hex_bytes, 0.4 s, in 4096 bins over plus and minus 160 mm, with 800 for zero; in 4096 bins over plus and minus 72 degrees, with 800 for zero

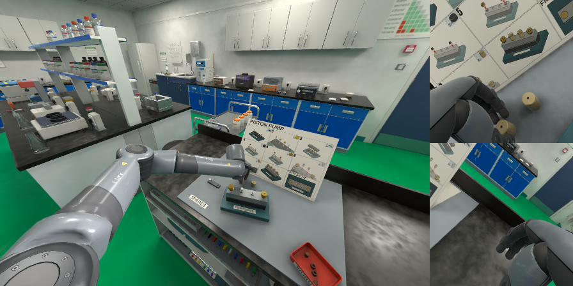R 555 361 146, -1 100 0, 59 0 80, 56, tips 17 11 124, 27 83 125, 6 83 124, -16 83 121. L 143 542 534, -5 100 -7, -54 -9 -84, 24, tips 17 -27 123, 25 -66 125, 6 -67 124, -13 -40 67. Base. Camera 583, 0 52 85, 100 0 0

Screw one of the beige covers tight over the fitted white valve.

8008008008008008006B68008008008008008008008008008008008007FF7FD80F800800800DD68017EB8008008437F9800844801800800800800800800
